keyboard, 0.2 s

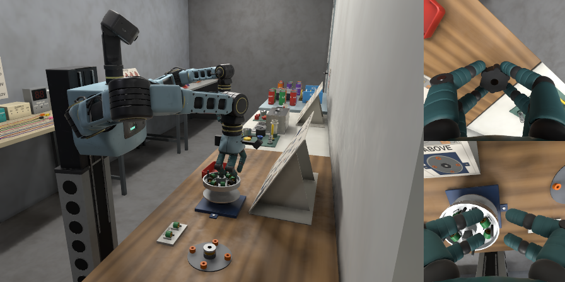R 58 380 870, -1 100 -1, -41 -1 -91, 24, tips 19 -20 109, 19 20 109, -19 20 109, -19 -21 109. L 57 334 1419, 0 100 0, -34 0 94, 18, tips 18 15 129, 19 -20 131, -19 -15 129, -19 20 131. Base. Camera 517, 0 30 96, 100 0 0

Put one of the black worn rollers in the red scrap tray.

R> d4 f16 w14 e6 x1 L> x15 index 0 -1 0
